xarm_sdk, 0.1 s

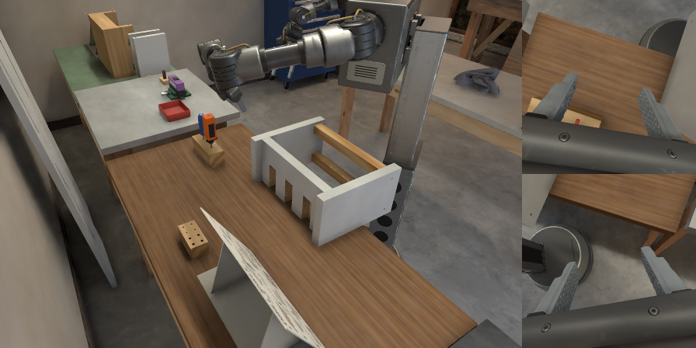R 521 -247 264, 0 59 -80, 100 0 -1, 74. L 546 140 265, -11 -49 -87, -90 42 -12, 74. Base. Camera -173 1357 937, 36 -72 -59, -90 -45 -1
right.set_servo_cartesian([520.5, -246.8, 263.7, -179.5, -36.4, 89.6])
right.set_gripper_position(575)
left.set_servo_cartesian([546.4, 139.9, 265.5, -172.1, -29.1, -119.1])
left.set_gripper_position(570)
base.move(0.0, 0.0, 0.0)

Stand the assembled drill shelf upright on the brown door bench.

right.set_servo_cartesian([520.2, -246.9, 263.9, -179.7, -36.3, 89.9])
left.set_servo_cartesian([533.8, 129.0, 265.2, -175.9, -33.5, -103.7])
